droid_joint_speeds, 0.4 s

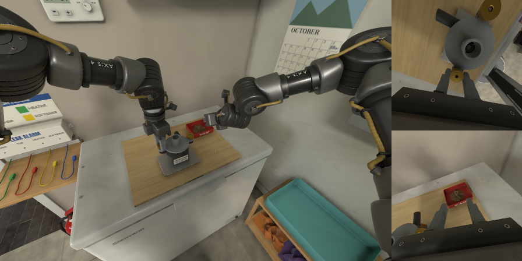R joints 117 29 -123 115 -47 -39 -19, 657 -187 180, 81 10 -57, 12 -99 0, 46. L joints 121 -4 -129 80 -54 37 -68, 573 40 142, 0 0 -100, -89 -46 0, 29. Torso joints 691. Base. Camera 135 -16 548, 77 -15 -62, -19 -98 0

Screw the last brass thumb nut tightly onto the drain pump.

[0.01, 0.00, 0.00, 0.00, -0.01, 0.01, 0.00, 0.58, 0.00, 0.01, 0.01, 0.01, -0.01, -0.01, -2.19, 0.99, -0.003, 0.000, 0.000, 0.000]
